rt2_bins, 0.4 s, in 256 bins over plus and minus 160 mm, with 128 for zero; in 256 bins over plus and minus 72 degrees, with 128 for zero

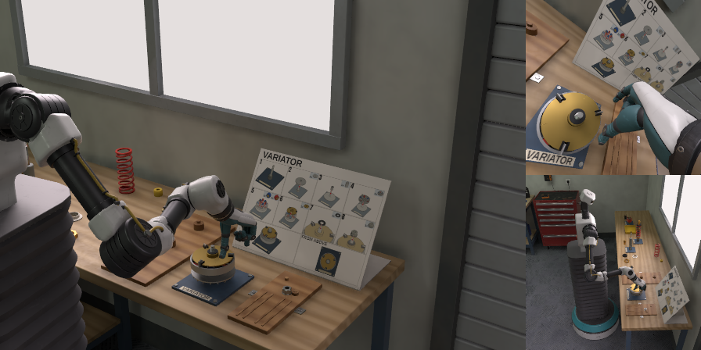R 387 -433 120, -1 0 -100, 96 -28 -1, 51, tips 15 0 125, 15 89 126, 7 43 74, -10 40 66, -21 39 60. Base. Camera -1043 -1230 1028, 82 41 -40, 45 -89 0

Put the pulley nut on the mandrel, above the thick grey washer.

0 137 56 95 128 128 138 155 128 133 128 128 119 128 128 128 128 128 128 128 128 128 128 128 128 128
